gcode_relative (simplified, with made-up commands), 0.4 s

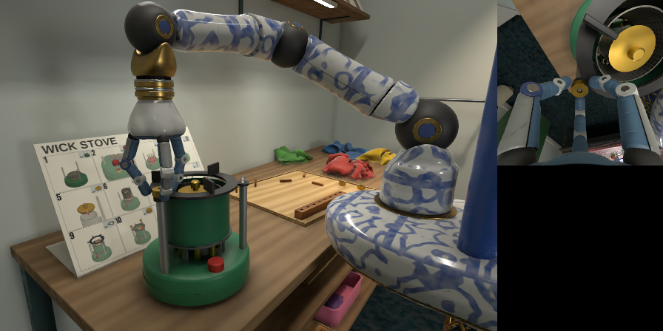R 376 423 223, -1 1 -100, -79 -61 0, 32, tips 0 -24 146, 20 12 146, -21 12 147. Base. Camera -51 717 394, 60 -76 -25, -78 -63 1

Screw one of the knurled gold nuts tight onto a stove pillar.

G91 G1 X0.1 Y-0.4 Z0.6 A0.0 B0.0 C-15.3 S8.6
M100 (thumb) 0.0 9.3 -3.3
M100 (index) -11.2 -7.1 -4.8
M100 (middle) 12.2 -6.9 -5.2
